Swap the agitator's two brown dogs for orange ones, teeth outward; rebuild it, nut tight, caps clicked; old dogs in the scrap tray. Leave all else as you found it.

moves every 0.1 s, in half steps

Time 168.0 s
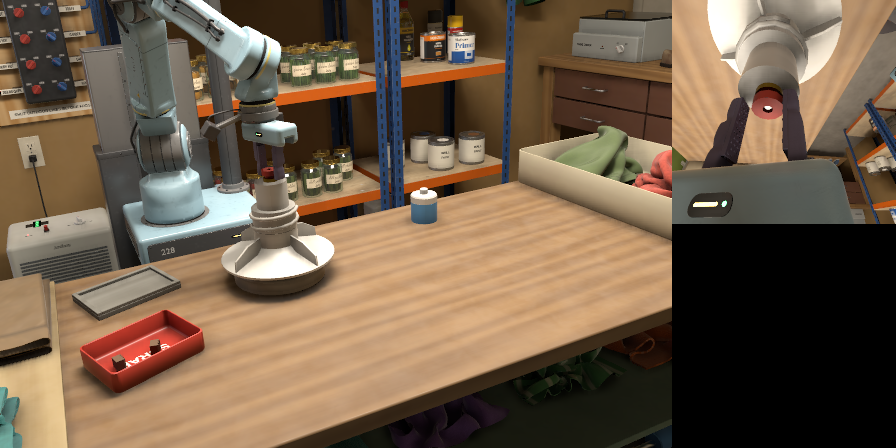C521 R466584522500600500431500572034e407503572

R505500502500546500500
R508500503500578500500
R510500502499594498500
R512500501499598498500
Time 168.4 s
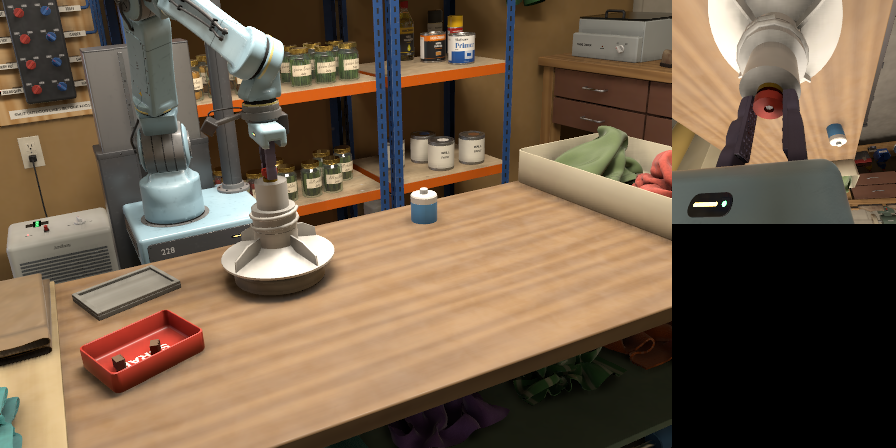C521 R467584523500600500475500597026e410502574

R511500500500602500500
R512500497500604500500
R511500495500604500500
R510500493500606500500
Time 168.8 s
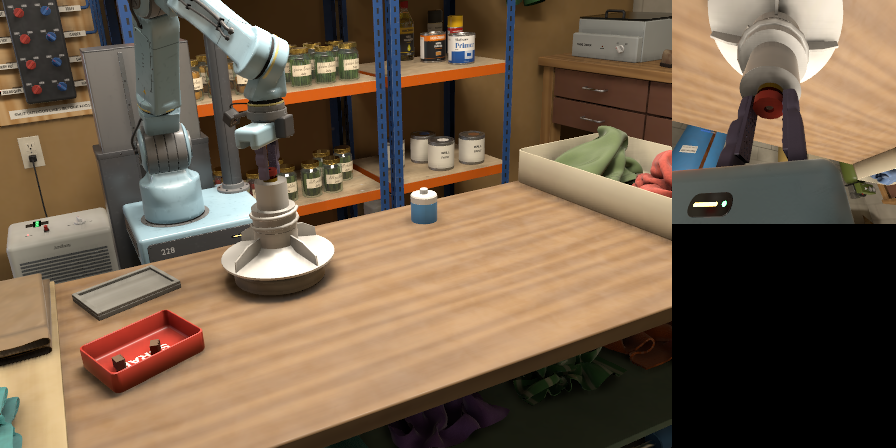C521 R470584522500600500550500586026e415502576

R509500490502610499500
R506498489502610499500e515504500
R503498488500608500500
R501498488499606498500
